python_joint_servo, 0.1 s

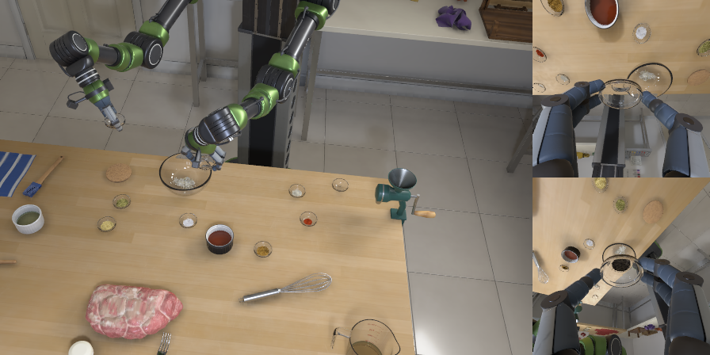R joints 8 65 62 43 -108 149, 732 -222 382, -20 17 -97, -65 -76 0, 51, tips 0 -35 145, 12 33 146, -12 34 146. L joints -8 62 50 45 -109 125, 710 49 281, -26 -3 -97, 9 -100 0, 51, tips 0 35 145, 12 -31 147, -12 -34 147. Torso joints 714. Base. Camera 1711 503 1412, -65 -17 -74, -31 95 5
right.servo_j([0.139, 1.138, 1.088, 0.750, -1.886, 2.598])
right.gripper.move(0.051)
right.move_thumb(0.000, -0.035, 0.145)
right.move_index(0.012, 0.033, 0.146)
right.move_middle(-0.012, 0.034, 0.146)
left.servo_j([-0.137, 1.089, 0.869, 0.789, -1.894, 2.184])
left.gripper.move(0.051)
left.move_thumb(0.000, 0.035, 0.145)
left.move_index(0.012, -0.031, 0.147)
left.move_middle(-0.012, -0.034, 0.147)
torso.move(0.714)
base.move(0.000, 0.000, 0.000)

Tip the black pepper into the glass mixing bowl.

right.servo_j([0.138, 1.137, 1.092, 0.749, -1.887, 2.600])
right.gripper.move(0.036)
right.move_thumb(0.000, -0.026, 0.144)
right.move_index(0.012, 0.026, 0.145)
right.move_middle(-0.012, 0.026, 0.145)
left.servo_j([-0.136, 1.087, 0.873, 0.790, -1.897, 2.185])
left.gripper.move(0.036)
left.move_thumb(0.000, 0.027, 0.143)
left.move_index(0.012, -0.025, 0.146)
left.move_middle(-0.012, -0.025, 0.146)
base.move(0.021, -0.049, 0.036)
